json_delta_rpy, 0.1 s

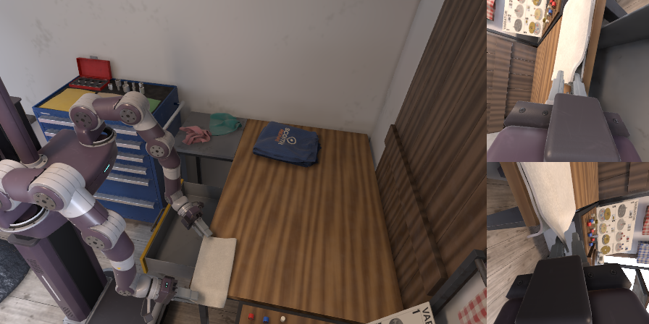R 511 -153 825, 90 17 -39, 40 -1 92, 18. L 487 106 827, 79 -51 -35, -41 0 -91, 18. Base. Camera 745 -642 1865, -12 76 -64, 98 19 3

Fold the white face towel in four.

{"right": {"position": {"x": 1.0, "y": 0.1, "z": 2.0}, "grip": 0.27}, "left": {"position": {"x": 0.9, "y": 0.1, "z": 1.5}, "rotation": {"roll": -0.2, "pitch": 0.0, "yaw": 0.0}, "grip": 0.24}}
